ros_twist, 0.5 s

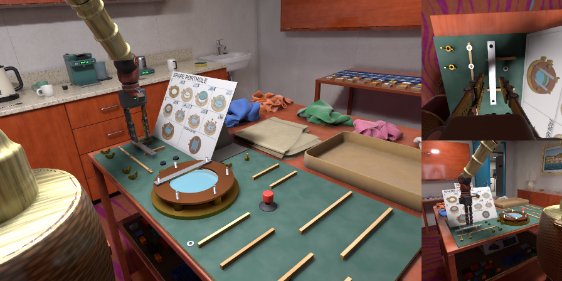R 497 432 83, 0 0 -100, 100 1 0, 37. Base. Camera 109 -586 487, 53 75 -40, 79 -61 -8

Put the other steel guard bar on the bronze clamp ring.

twist: {linear: {x: 0.002, y: 0.000, z: -0.034}, angular: {x: -0.01, y: -0.01, z: 0.00}}
gripper: {position: 0.037}
cmd_vel: {linear: {x: 0.000, y: 0.000}, angular: {z: 0.000}}
